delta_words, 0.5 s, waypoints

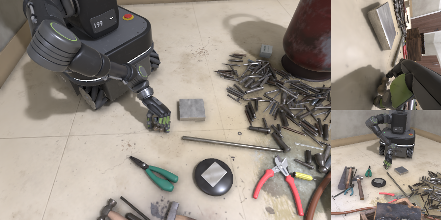R -46 656 450, -16 83 -53, 95 0 -30, 36, tips 16 15 113, 17 85 113, 6 50 71, -12 46 64, -26 44 58. Camera 672, -3 77 63, 100 3 0

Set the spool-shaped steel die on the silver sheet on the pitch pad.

R right 0 tipaway 0 close 17t501511499i501492500m500500499r500500499l500500500
